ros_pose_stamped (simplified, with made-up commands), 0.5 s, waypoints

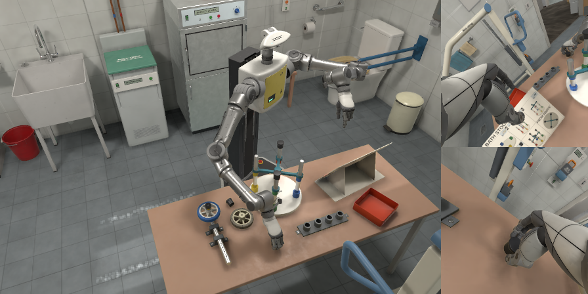R 600 -642 746, 5 -2 -100, 87 -48 5, 42, tips 14 21 134, 25 79 136, 7 80 135, -11 80 132. L 583 -80 1159, 5 -3 -100, -76 65 -5, 41, tips 12 -11 134, 16 -90 135, 7 -47 80, -11 -44 71. Base. Camera 1053 -1496 2207, -51 55 -66, 75 66 -3
right_pose: {position: {x: 0.5997, y: -0.6425, z: 0.7456}, orientation: {x: 0.861, y: 0.508, z: 0.015, w: 0.021}}
right_gripper: {position: 0.0419}
right_thumb: {thumb_x: 0.0138, thumb_y: 0.0214, thumb_z: 0.1341}
right_index: {index_x: 0.0247, index_y: 0.0795, index_z: 0.1355}
right_middle: {middle_x: 0.0067, middle_y: 0.0795, middle_z: 0.1351}
right_ring: {ring_x: -0.0113, ring_y: 0.0799, ring_z: 0.1316}
left_pose: {position: {x: 0.5831, y: -0.0803, z: 1.1590}, orientation: {x: -0.420, y: 0.907, z: -0.024, w: 0.014}}
left_gripper: {position: 0.0409}
left_thumb: {thumb_x: 0.0122, thumb_y: -0.0113, thumb_z: 0.1336}
left_index: {index_x: 0.0160, index_y: -0.0899, index_z: 0.1354}
left_middle: {middle_x: 0.0067, middle_y: -0.0469, middle_z: 0.0801}
left_ring: {ring_x: -0.0111, ring_y: -0.0436, ring_z: 0.0712}
base: {forward: 0.0000, left: 0.0000, turn_left: 0.000}

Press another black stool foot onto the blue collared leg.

right_pose: {position: {x: 0.5993, y: -0.6432, z: 0.7430}, orientation: {x: 0.861, y: 0.508, z: 0.015, w: 0.022}}
right_gripper: {position: 0.0252}
right_thumb: {thumb_x: 0.0154, thumb_y: 0.0292, thumb_z: 0.1341}
right_index: {index_x: 0.0247, index_y: 0.0697, index_z: 0.1355}
right_middle: {middle_x: 0.0067, middle_y: 0.0696, middle_z: 0.1351}
right_ring: {ring_x: -0.0112, ring_y: 0.0680, ring_z: 0.1316}
left_pose: {position: {x: 0.5830, y: -0.0801, z: 1.1590}, orientation: {x: -0.420, y: 0.907, z: -0.024, w: 0.014}}
left_gripper: {position: 0.0407}
left_thumb: {thumb_x: 0.0125, thumb_y: -0.0111, thumb_z: 0.1336}
left_index: {index_x: 0.0159, index_y: -0.0901, index_z: 0.1355}
left_middle: {middle_x: 0.0072, middle_y: -0.0467, middle_z: 0.0800}
left_ring: {ring_x: -0.0112, ring_y: -0.0441, ring_z: 0.0706}
